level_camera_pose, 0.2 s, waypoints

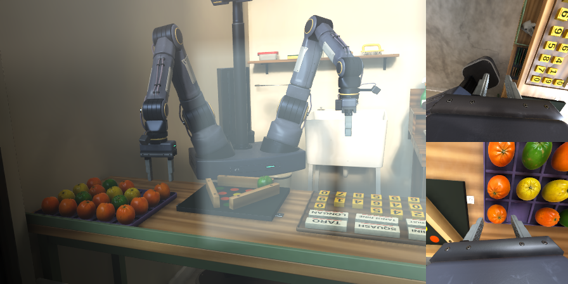R -191 363 1240, 0 100 0, -97 0 23, 62. L 463 261 1348, 0 100 0, -30 0 -95, 36. Base. Camera 443, -1 20 98, 100 5 0
R452591560500600500403500523062 L616565587500600500470500405036 B500500500

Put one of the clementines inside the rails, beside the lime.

R452595560500600500403500524058
